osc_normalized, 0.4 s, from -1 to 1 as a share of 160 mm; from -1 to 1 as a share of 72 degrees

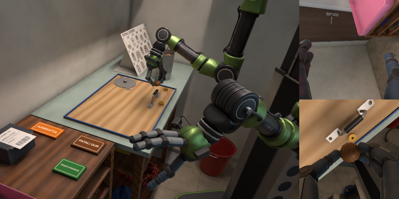R 363 -400 145, -23 -3 -97, -87 -44 22, 30, tips 0 -24 145, 12 23 146, -12 24 147. L 565 317 294, 92 18 -34, -33 -6 -94, 126, tips 0 75 145, 12 -74 147, -12 -74 147. Base. Camera 672 670 663, -22 -84 -49, -97 19 12

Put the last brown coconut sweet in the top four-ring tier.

[-0.165, -0.423, 0.143, -0.002, 0.047, -0.223, 0.75, 0.000, 0.000, 0.000, 0.000, 0.000, 0.000, 0.000, 0.000, 0.000, 0.001, -0.002, 0.000, 0.000, 0.000, 0.000, -1.00, 0.000, 0.000, 0.000, 0.000, 0.000, 0.000, 0.000, 0.000, 0.000, 0.000, 0.000, 0.000]
